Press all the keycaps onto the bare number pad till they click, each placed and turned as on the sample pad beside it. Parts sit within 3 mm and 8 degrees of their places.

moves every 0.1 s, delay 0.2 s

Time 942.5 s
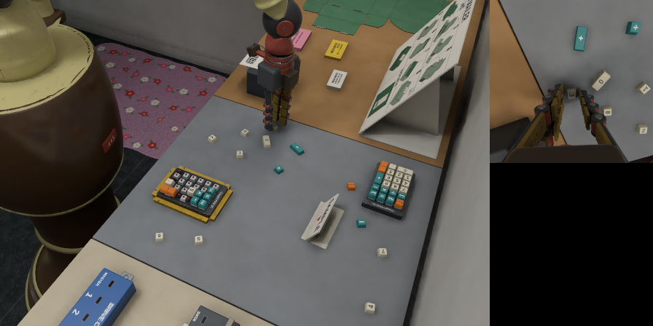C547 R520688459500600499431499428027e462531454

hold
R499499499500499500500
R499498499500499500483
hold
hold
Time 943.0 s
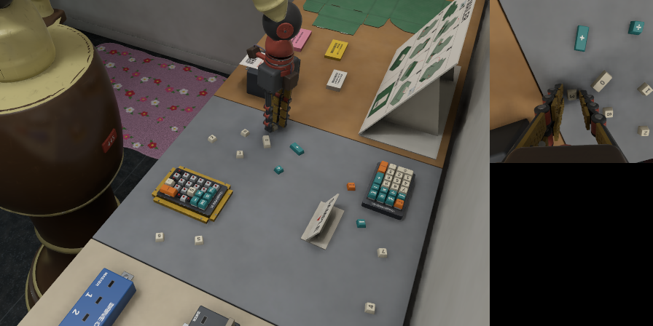C547 R520689459500600499432499427027e463532454

hold
hold
hold
hold
hold
hold
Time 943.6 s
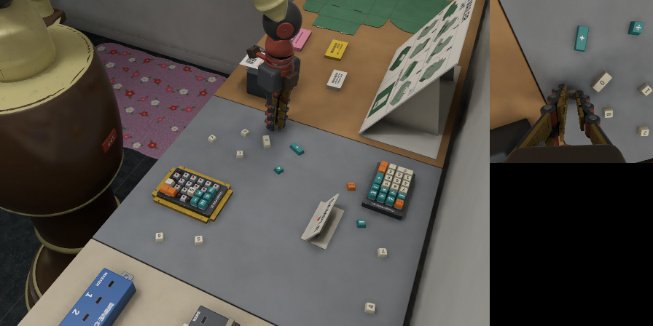C547 R520689459500600499432499427014e462532454

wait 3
R498498499
hold
Re507499499
hold
hold
R498490498
R495481496500497500500
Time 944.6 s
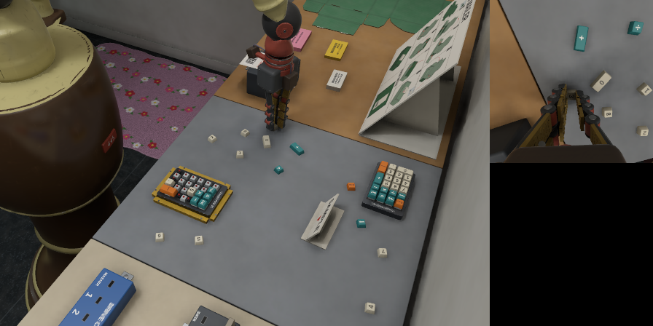C547 R520689459500600499432499427014e463532454

R485472486501485500500
R472469473501472500500
R461473462500463500500
R454481456500457501500
R452488454500455501500
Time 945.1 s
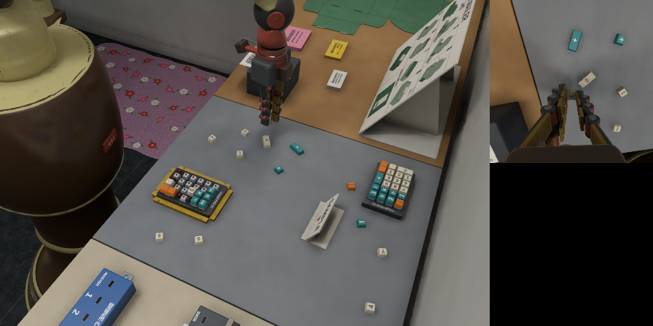C547 R511677451501600500456501410014e452519448

R452493453499455501500
R451498453499455501500
R451500453499455500500
R451503454499456500500
R453505455499457501500
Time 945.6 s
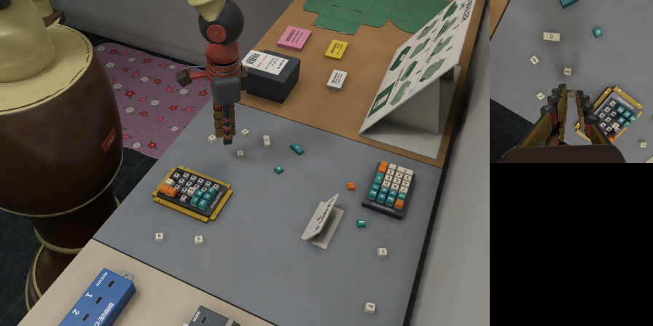C547 R486673426501600501538501407014e438510433

R459509462499461501500
R468511470499467500500
R481512483498479500500
R492511494
R498507499
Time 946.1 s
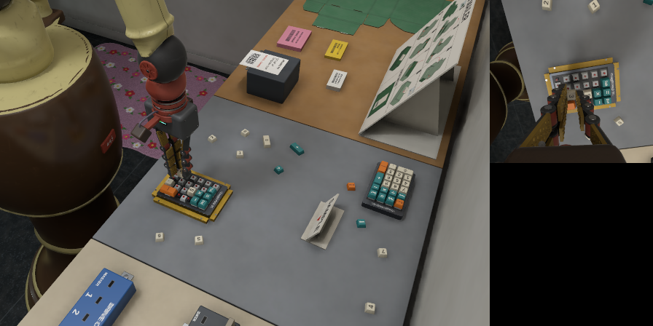C547 R464678406501600501589500454014e432511421

R499502500500500501500
hold
hold
R498501501
R499503501
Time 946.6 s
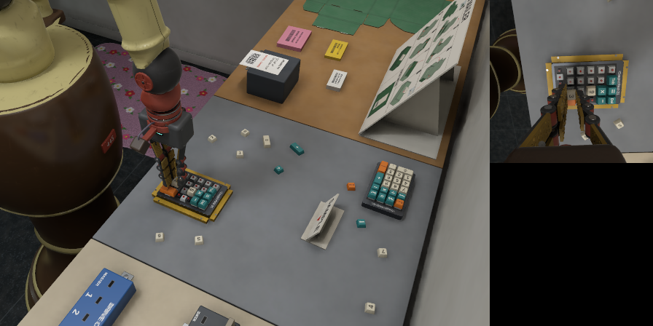C547 R464681405500600500590500457014e433513420

R499504501
R499503500
R499502500
R500500500500500499510
R500499500500500499506
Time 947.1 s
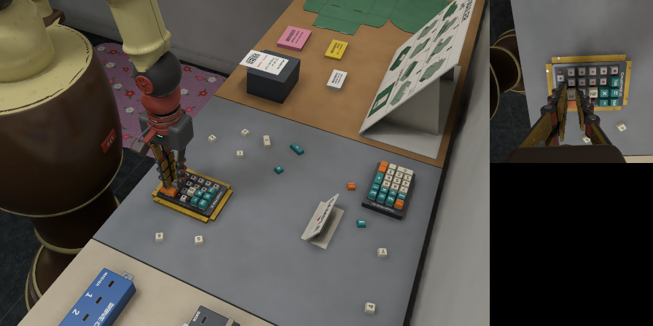C547 R464683406500600500590500457014e435515419

R499499500500500500500
hold
hold
hold
hold
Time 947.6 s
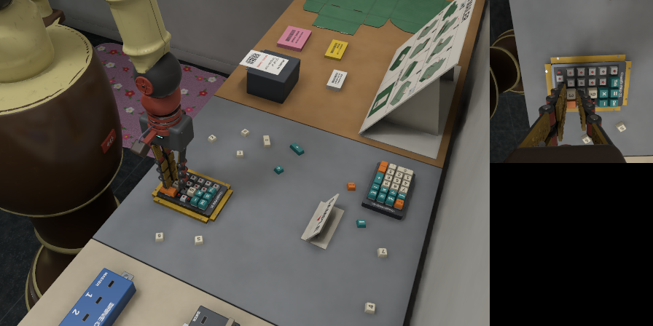C547 R464683406500600500590500457020e435515419

R498498500
R499496500500500500486
hold
hold
R499498500
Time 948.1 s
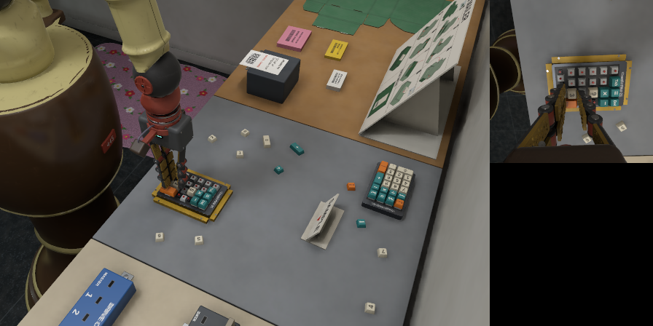C547 R464682406500600500590500457014e434514420

R499499500
R499502500
R498505500
R498506500
R498507500
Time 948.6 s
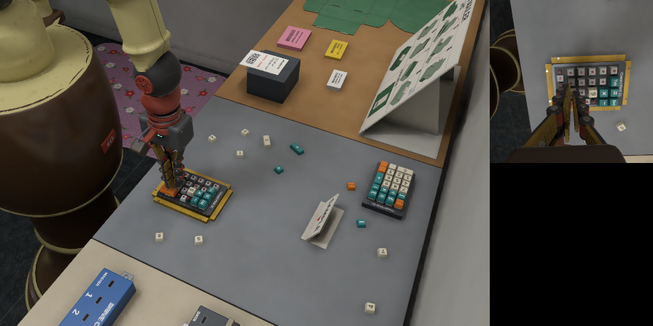C547 R464683406500600500590500457002e435515419

R498508500
R498506500500500500507
R499501500
R499496500
R499494500
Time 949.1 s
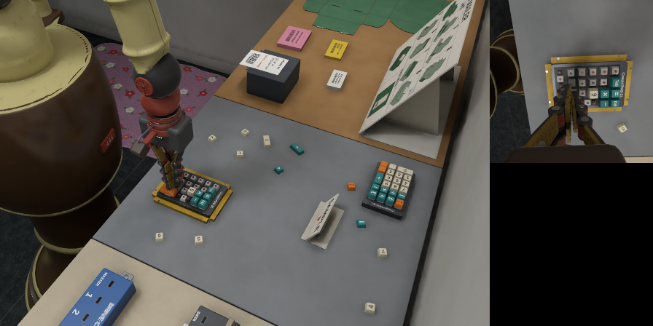C547 R464684406500600500590500456000e435515419

R499495500
hold
hold
hold
hold
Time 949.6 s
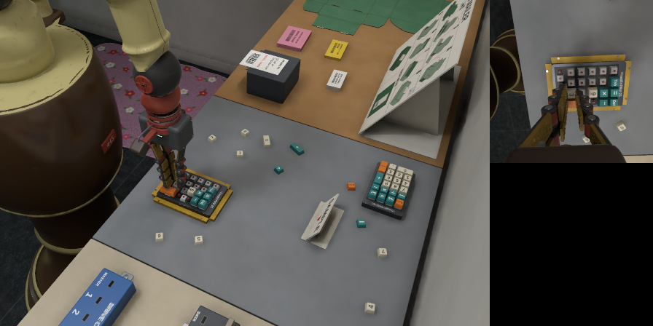C547 R464683406500600500590500457013e435514420

hold
R500492502500500500514
R502485507500501500500
R508483522500504500500
R513486539500507500500
R520490550500509500500
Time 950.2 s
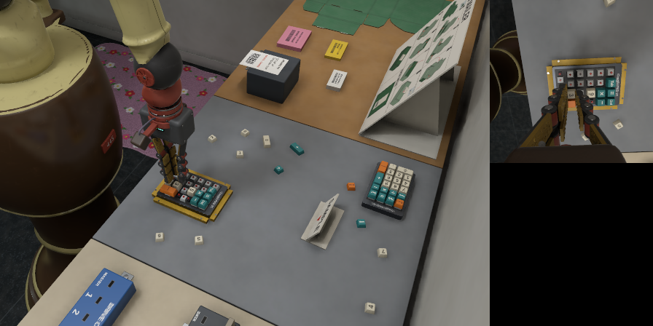C547 R465678410500600500589500454014e433511424

R522495556500511500500
R522502558501512500500
R521509556501511500500
R516515544502510499500
R510519530502509499500
